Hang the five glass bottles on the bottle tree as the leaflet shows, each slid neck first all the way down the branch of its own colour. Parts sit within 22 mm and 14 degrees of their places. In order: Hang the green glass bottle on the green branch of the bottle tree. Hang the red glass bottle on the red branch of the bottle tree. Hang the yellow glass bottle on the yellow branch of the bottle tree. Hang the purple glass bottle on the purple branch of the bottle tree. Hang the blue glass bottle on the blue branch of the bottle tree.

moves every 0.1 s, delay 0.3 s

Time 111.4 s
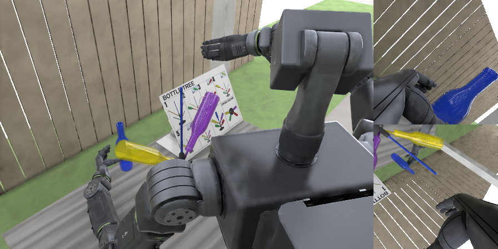C536 R526581453471522593409524465081t513489603i518589604m503590605r490590602l476588586e626592429 L435688462559500581581500441074t513502604i517418606m503414605r490414602l477415587e461669349

L512499514t500494500m500505500r500505500l500505503
L508499509t500493500i501493498m500505500r500505500l500499500
Lt500493500m500505500r500505500l500503501
Lt499500500m500505500r500505500l500504502
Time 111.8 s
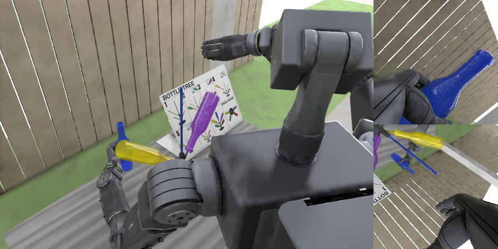C536 R526581454471522593409524465081t513489603i518589604m503590605r490590602l476588586e626592429 L442688472559500581581500441062t513495604i517420607m503421605r490419602l477416588e465670357

L501499500m500505500r500505500
Lm500505500r500505500l500499499
Lm500505500r500505500
Lm500505500r500505500l500497499
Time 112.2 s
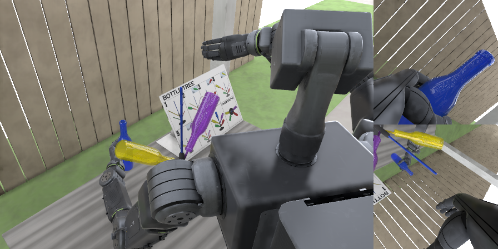C536 R526581454471522593409524465081t513489603i518589604m503590605r490590602l476588586e626592429 L443688474559500581581500441058t513492604i518416606m503427605r490425602l477421590e466669360

Li500497499m500505500r499505500
Lm500505500r499505500
Lm500505500r500505500l500498499
Lm500505500r500505500
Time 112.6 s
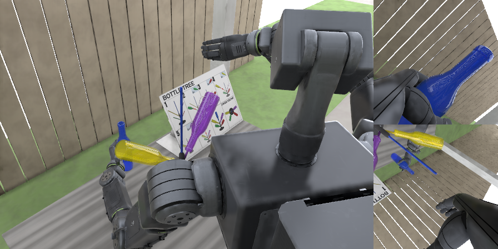C536 R526581454471522593409524465081t513489603i518589604m503590605r490590602l476588586e626592429 L443688474559500581581500441057t512493604i518416606m503432605r490431602l477419589e466669360

Lm500505500r500505500
Lm500505500r500505500
Lm500505500r500505500
Lm500505500r500505500
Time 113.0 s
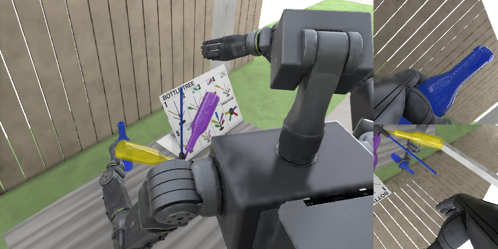C536 R526581454471522593409524465081t513489603i518589604m503590605r490590602l476588586e626592429 L443688474559500581581500441054t512493604i518415606m503439605r489437602l477417589e466669360

Lm500505500r500500499
Lm500505500r500499500
Lm500505500
Lt501490500i500503501m500502499r500494500l500501500
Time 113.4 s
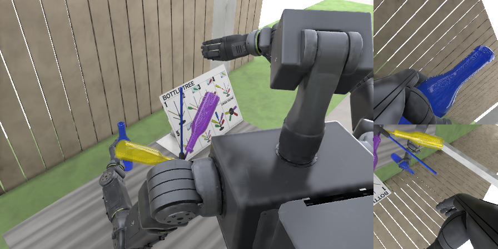C536 R526581454471522593409524465081t513489603i518589604m503590605r490590602l476588586e626592429 L443688474559500581581500441051t512494604i518415606m503445605r489441603l477417589e466669360

Lt502471495i499513503m500506497l500502501
Lt504456486i499523502m500510494l500503501
Lt504458484i499523502m501514493l500504502
Lt503464487m501515493r500504499
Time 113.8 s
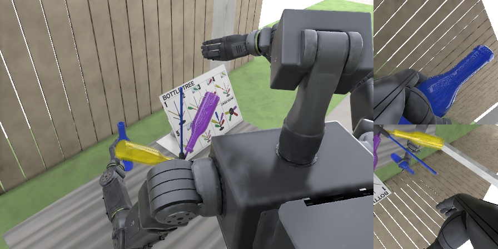C536 R526581454471522593409524465081t513489603i518589604m503590605r490590602l476588586e626592429 L443688474559500581581500441049t512493604i518415606m503447606r489439602l477418589e466669360

Lt502467488i500514500m501516492r500505499l500510503
Lr500504500l500504501
Lm501515493r500497501
Lt502465487i500511501l501505501
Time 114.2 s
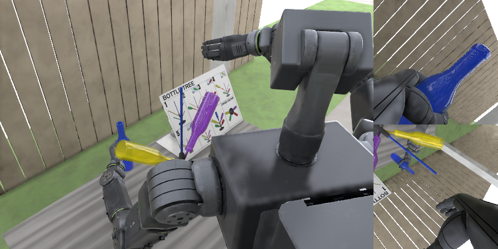C536 R526581454471522593409524465081t513489603i518589604m503590605r490590602l476588586e626592429 L443688474559500581581500441035t514483603i517424608m503447605r489437602l477420590e466669360

hold
hold
Li500515501r500502499l500504501
hold
hold
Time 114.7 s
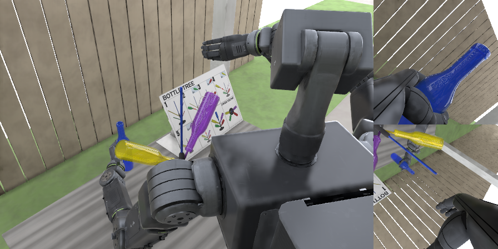C536 R526581454471522593409524465081t513489603i518589604m503590605r490590602l476588586e626592429 L443688474559500581581500441034t514482603i517425608m504447605r489435602l477426591e466669360

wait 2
L501492499500500499500
L500482499500500500500
L498463500501502505500t501465488m500514494r500499501l499502500
L496447500503505513500e465484488
L491435501505508523500e457476493
L488431501506511530500
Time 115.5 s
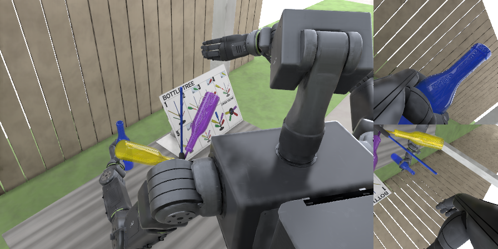C536 R526581454471522593409524465081t513489603i518589604m503590605r490590602l476588586e626592429 L443686474558500581581499442035t513483603i518424608m504447605r490437601l477427591e465669358

L487427501506512535500r500498500l500503501
L488425501506512536500
L491423501506511537500
L493422501507510537500r500504499l499501500
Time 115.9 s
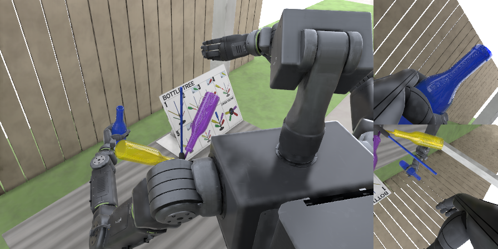C536 R526581453470522593409524465081t513489603i518589604m503590605r490590602l476588586e626592429 L441667474564509577574520436035t512483603i518424608m504447605r490436602l477427591e452663355

L496421500507509536500e468455510
L499421500507508536500e472453511
L501422499506506536500i500515500m500513494r500497501l499502500
L503422498506504536500
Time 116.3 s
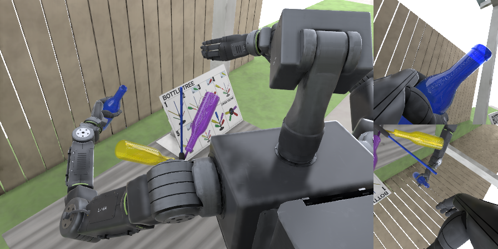C536 R526581454471522593409524465081t513489603i518589604m503590605r490590602l476588586e626592429 L437642475564532570549552430035t512483603i518424608m504447605r490435602l477427591e439649357

L504424497506503535500
L505428496506502533500i500510501m501514494r500500499l500503501
L505442496505501527500r500503499
L504459496504500519500
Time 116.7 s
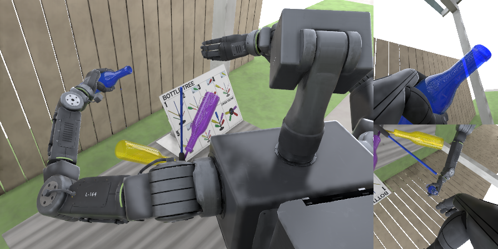C536 R526581454471522593409524465081t513489603i518589604m503590605r490590602l476588586e626592429 L436616475552552568517572433033t512483603i518428608m503447605r490436602l477428591e430633361

L503477497503500510500i500514500l499501500
Lt503465489r500499500
L502496498r500497501
L502498498500500501500i500510501l499502500
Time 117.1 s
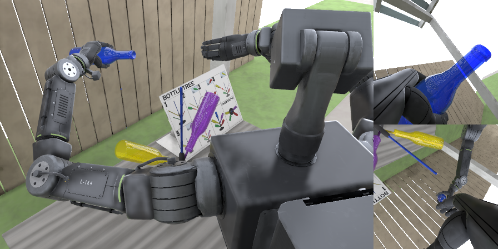C536 R526581454471522593409524465081t513489603i518589604m503590605r490590602l476588586e626592429 L437596475534562571490577438035t512483603i518424608m503447605r490437602l477428591e427621364

Lr500501500
hold
hold
Lt502465489i500515501m501513495r500499500l500502501
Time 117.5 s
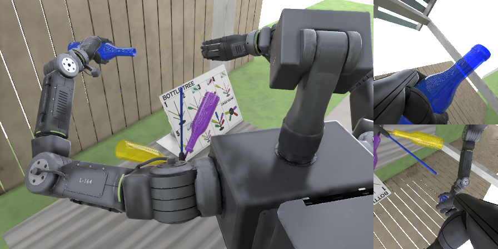C536 R526581454471522593409524465081t513489603i518589604m503590605r490590602l476588586e626592429 L437594475532562572487578439033t513483603i518429607m503447605r490436602l477428591e426620365

hold
hold
Lt502464488r500501500l500501500
hold
L501498499
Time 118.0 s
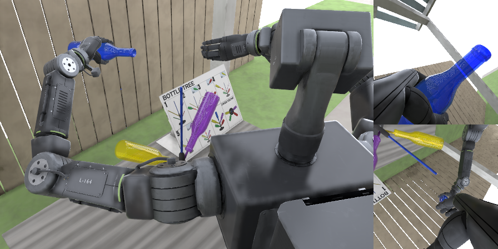C536 R526581454471522593409524465081t513489603i518589604m503590605r490590602l476588586e626592429 L437594474532562572487578439036t512484603i518424608m503447605r490436602l477429591e426620365

Li500514501r500499500
hold
hold
hold
Lr500501500
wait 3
Lm501512495r500498500
hold
hold
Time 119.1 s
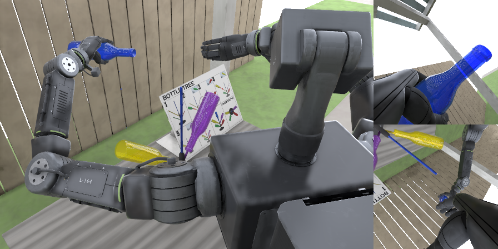C536 R526581454471522593409524465081t513489603i518589604m503590605r490590602l476588586e626592429 L437594475532562572487578439036t512484603i519424608m504447605r490436602l477429591e426620365

Lt503465488r500503500
Lr500505499
hold
Lr500497500
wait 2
Lr500502500
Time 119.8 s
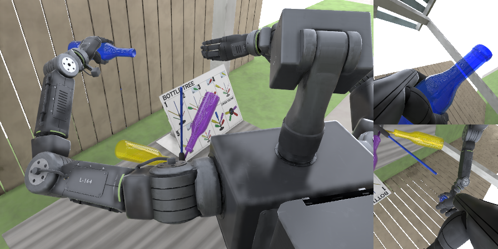C536 R526581454471522593409524465081t513489603i518589604m503590605r490590602l476588586e626592429 L437594475532562572487578439036t512483603i519424608m504447605r490439601l477429591e426620365

Lr500506499
hold
Li499514501r500497501
hold
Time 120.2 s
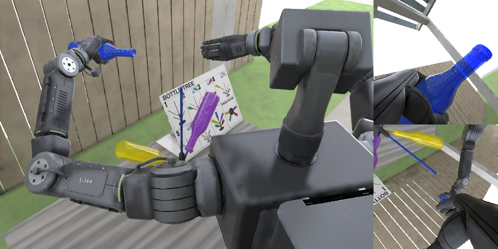C536 R526581454471522593409524465081t513489603i518589604m503590605r490590602l476588586e626592429 L437594475532562572487578439036t512483603i519424608m504447605r490435602l477429591e426620365

hold
hold
Lt503465489m500512496r500503499
hold
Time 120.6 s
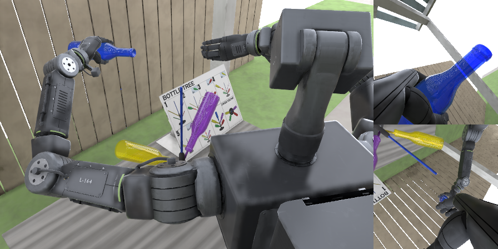C536 R526581454471522593409524465081t513489603i518589604m503590605r490590602l476588586e626592429 L437594475532562572487578439036t512483603i519424608m504447605r490437602l477429591e426620365

hold
Lt503464488m500512495r500498500
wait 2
Lr500502500 B497498500
Lr500505500 B489492500
B477484500
Lr500497500 B465477500
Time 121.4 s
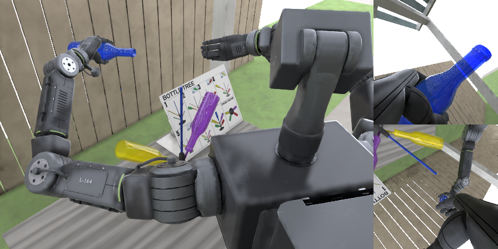C536 R526581454471522593409524465081t513489603i518589604m503590605r490590602l476588586e626592429 L437594475532562572487578439035t513483603i518424608m503447606r490435602l477429591e426620365

B457471500
B452468500
Lr500501500 B450466501
Lr500506499 B451468501
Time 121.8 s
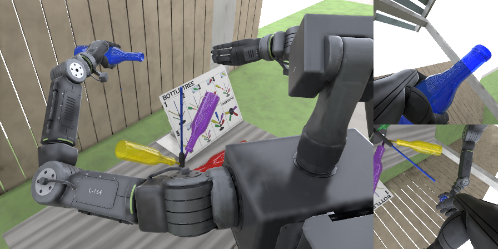C536 R535581444471522593409524465081t513489603i518589604m503590605r490590602l476588586e635592421 L446594465532562572487578438035t513483603i518424608m503447606r490437602l477429591e434620357

B456471500
Lr500499500 B465476500
Lr500495501 B476483500
B488492500
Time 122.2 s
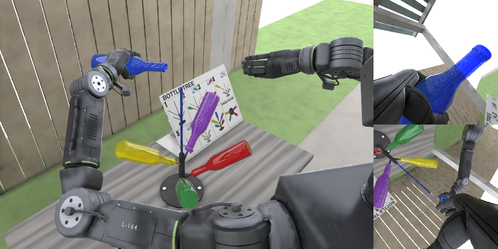C536 R553581426470522593409524465081t513489603i518589604m503590605r490590602l476588586e652592404 L464593447531562572487578439036t513483603i518424608m503447606r490438601l477429591e452620339

Lm501511496r500499500
Lr500505499
hold
Lr500502500
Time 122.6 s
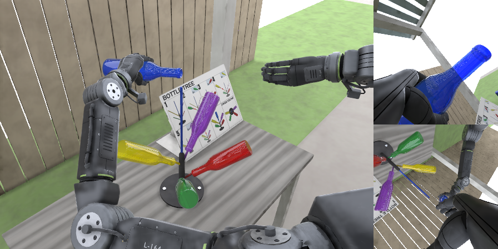C536 R562580418470522593409524465081t513489603i518589604m503590605r490590602l476588586e661592394 L473593439531562572487578439036t513483603i518424608m503447606r490435602l477429591e462620330

Lr500496501
hold
hold
Lr500502500
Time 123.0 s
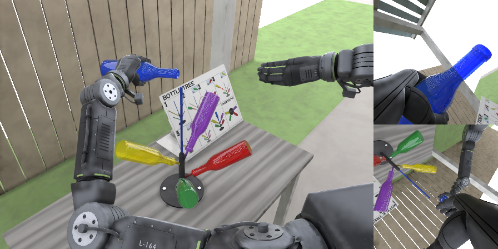C536 R560581419470522593409524465081t513489603i518589604m503590605r490590602l476588586e661592395 L471594440531562572487578439036t513483603i518424608m504447606r490438601l477429591e461620330

Lr500504499
L502498498
Lr500498500
hold
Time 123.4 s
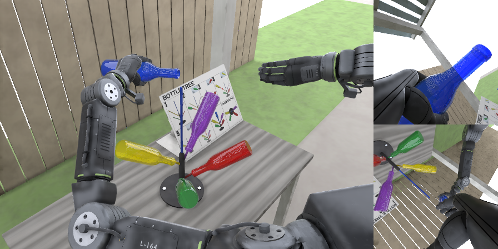C536 R560581419470522593409524465081t513489603i518589604m503590605r490590602l476588586e661592394 L471594440531562572487578438036t513483603i518424608m504447606r489435602l477429591e461620330

hold
Lr500501500
Lr500504499
L504495499501500504500
L506490501501500509500r500499500
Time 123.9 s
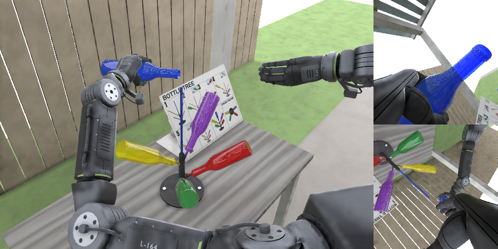C536 R560581419470522593409524465081t513489603i518589604m503590605r490590602l476588586e661592394 L471594440531562572487578438036t513483603i518424608m504447606r489435602l477429591e461620330

L512481504502499519500
L517473506504497528500
L522465507505496536500
L525462507506495541500r500501500
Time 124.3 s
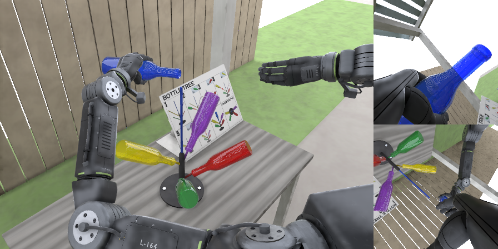C536 R560581419470522593409524465081t513489603i518589604m503590605r490590602l476588586e661592394 L472592440528563572482577439036t513483603i518424608m504447606r489438601l477429591e461620331

L526460505506494543500
L526462504506493544500
L526464501506492543500
L526467499506491543500r500499500l500502500
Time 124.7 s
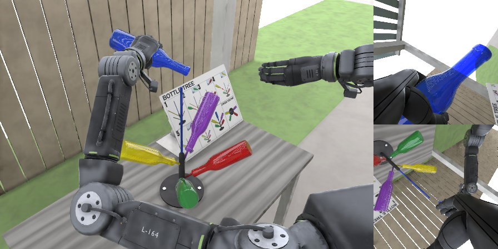C536 R561581419470522593409524465081t513489603i518589604m503590605r490590602l476588586e661592394 L478582443497564577454568442036t513483603i518424608m504447606r489436602l477429591e462613336

L526472497506490542500
L525478495506489542500
L523491494506489541500
L520504494505490540500r500501500
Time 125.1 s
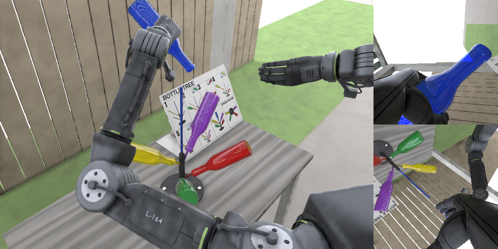C536 R561581419470522593409524465081t513489603i518589604m503590605r490590602l476588586e661592394 L485570444460546579431542441036t513483603i518424608m504447606r490437602l477429591e465605342

L515515495504491533500
L511518496502494525500
L506515497501496515500
Lr500499500
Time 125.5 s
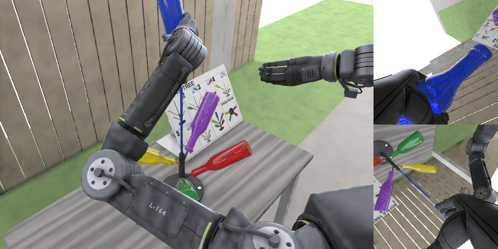C536 R561581419470522593409524465081t513489603i518589604m503590605r490590602l476588586e661592394 L491566443437519575426515435036t513483603i518424608m504447606r489436602l477430591e467601345

hold
hold
hold
Lr500502500
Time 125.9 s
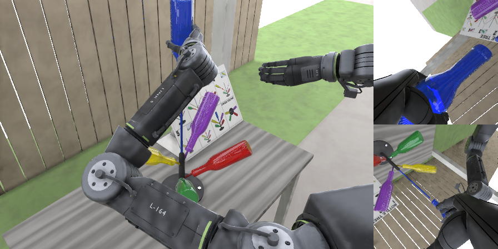C536 R561581419470522593409524465081t513489603i518589604m503590605r490590602l476588586e661592394 L493571442430501572428499430036t513483603i518424608m504447606r490437602l477430591e466604345

hold
hold
Lm500510496r500497500
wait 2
Lr500504500
hold
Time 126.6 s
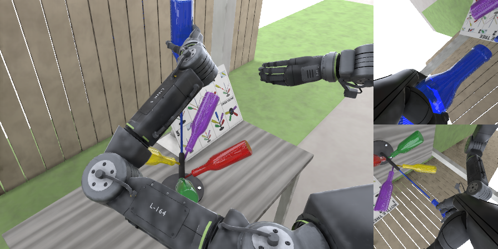C536 R561581419470522593409524465081t513489603i518589604m503590605r490590602l476588586e661592394 L493571442430501572428499430036t513483603i518424608m504447606r490437602l477430591e466604345

hold
Lr500497500
hold
hold
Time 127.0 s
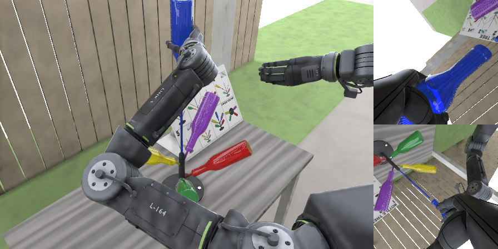C536 R561581419470522593409524465081t513489603i518589604m503590605r490590602l476588586e661592394 L493571442430501572428499430036t513483603i518424608m503447606r490439602l477430591e466604345

Li499513500m501511496r500501500
Lr500504500
hold
Lt502466489i499511501m500512496r500499500
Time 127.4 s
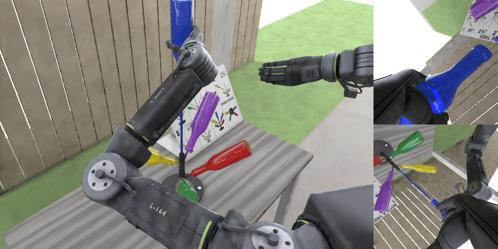C536 R561581419470522593409524465081t513489603i518589604m503590605r490590602l476588586e661592394 L493571442430501572428499430036t513483603i518424608m503447606r490435602l477430591e466604345

hold
Lt501467489m500513495r500496500
Lr500499500
Lr500502500
Lr500505499
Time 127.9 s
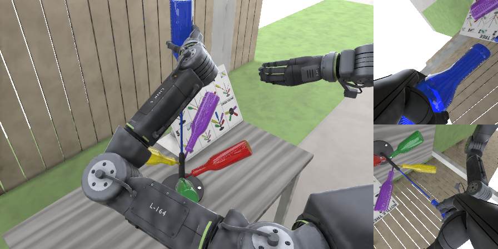C536 R561581419470522593409524465081t513489603i518589604m503590605r490590602l476588586e661592394 L493571442430501572428499430035t514482603i518425607m504446606r490437602l477429591e466604345

Lm500512496r500503500
L501500498r500497500
L501505499
L500510499500500499500
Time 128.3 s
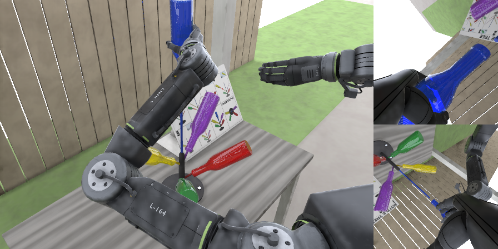C536 R561581419470522593409524465081t513489603i518589604m503590605r490590602l476588586e661592394 L493571442430501572428499430035t514482603i518424607m504446606r490438601l477429591e466604345

L500513499m501513495r500503500
L501515499r500506499
L501517499
L501519499t501467489r500497501
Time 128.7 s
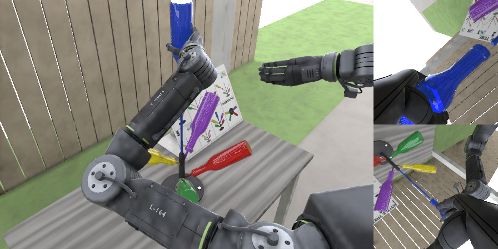C536 R561581419470522593409524465081t513489603i518589604m503590605r490590602l476588586e661592394 L493573442430502572428499430035t513482603i518424607m503446606r490435602l477429591e466605344

L501525499e496510492
L501531498
L501540498
L501547499r500502499
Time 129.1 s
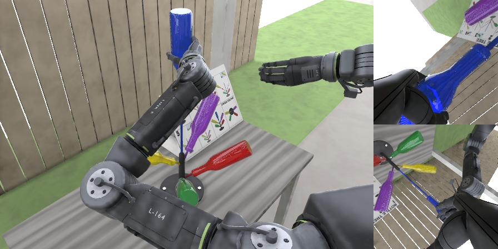C536 R561581419470522593409524465081t513489603i518589604m503590605r490590602l476588586e661592394 L493580442430502572428500430035t513482603i518424607m504446606r489437602l477429591e465608343

L501552499
L501554499
L502554498
L502553498
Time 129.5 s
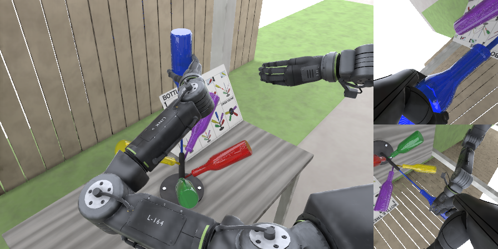C536 R561581419470522593409524465081t513489603i518589604m503590605r490590602l476588586e661592394 L493594442430502572428500430035t513482603i518424607m504446606r490436602l477429591e464614340

L502553498
L501552499
L501544499
L501534499e504514496
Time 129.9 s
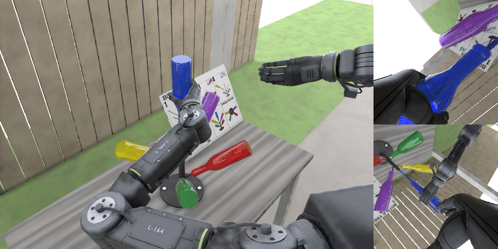C536 R561581419470522593409524465081t513489603i518589604m503590605r490590602l476588586e661592394 L493613442430502572428500430035t513482603i518424607m504446606r490437602l477429591e464623336

L501523499
L501515498
L501508498499500500500
hold
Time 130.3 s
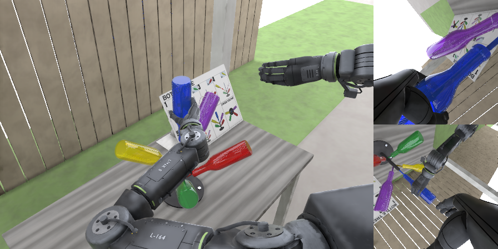C536 R561581419470522593409524465081t513489603i518589604m503590605r490590602l476588586e661592394 L493628442430502572428500430035t513482603i518424607m504446606r490437602l477429591e466631333

hold
hold
hold
hold
hold
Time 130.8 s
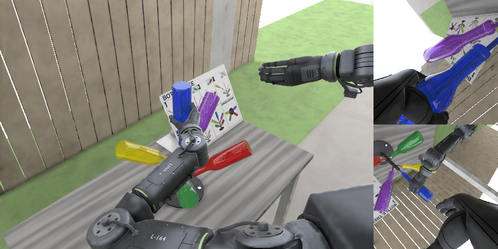C536 R561581419470522593409524465081t513489603i518589604m503590605r490590602l476588586e661592394 L493631442430502572428499430035t513482603i518424607m504446606r490437602l477429591e466632332

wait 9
Lt500467489i500514501r500499500
hold
hold
hold
Li500514501r500502500
hold
L501499499t500473492i500511501m500510497
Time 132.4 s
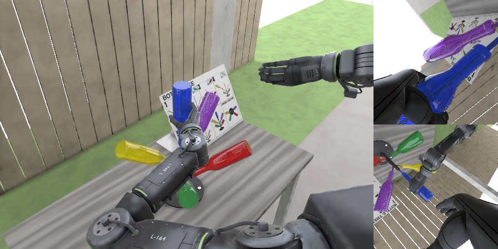C536 R561581419470522593409524465081t513489603i518589604m503590605r490590602l476588586e661592394 L493631442430502572428499430035t513482603i519424607m504446606r490437602l477429590e466632332

Lt500489498i500504500m500504499r500499500l500501500
Lt500501500i499500500m500499500r500498500l500499500
Li500498500r500497500
Lt500501500i500497500m500498500r500497500l500498500
Li500498500m500498500r500496500l500497500
Lt499504501i500498500m500494500r500493500l500495500
Lt499513501i499495498m500484499r500487500l500491499
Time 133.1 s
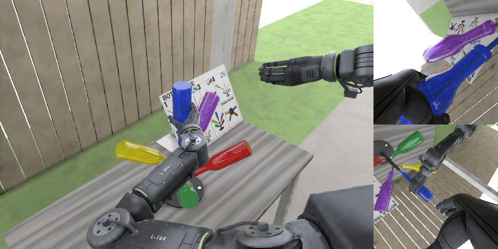C536 R561581419470522593409524465081t513489603i518589604m503590605r490590602l476588586e661592394 L493631442430502572428499430041t513486603i519421607m504445606r490436602l477428590e466632332

Lt499521500i499493498m500476499r500484500l500490497
Lt500526496i498491497m500476500r500482500l499490495
Lt500517496m500480499
L501500499t500505499i500497499r500493500
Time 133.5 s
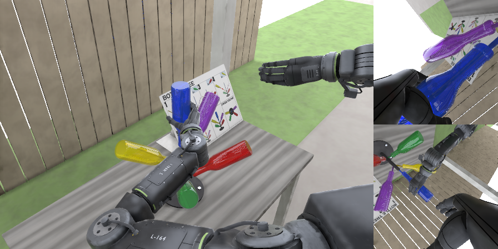C536 R561581419470522593409524465081t513489603i518589604m503590605r490590602l476588586e661592394 L493631442430502572428499430051t513492604i519418606m504438606r490428602l477422590e466632332

Lt500497501
Lt500496502
hold
hold
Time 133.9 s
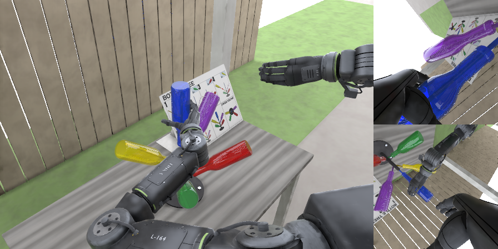C536 R561581419470522593409524465081t513489603i518589604m503590605r490590602l476588586e661592394 L494631442430502572428499430081t512514602i517410604m504411605r489410602l477414587e466632332

hold
hold
hold
hold
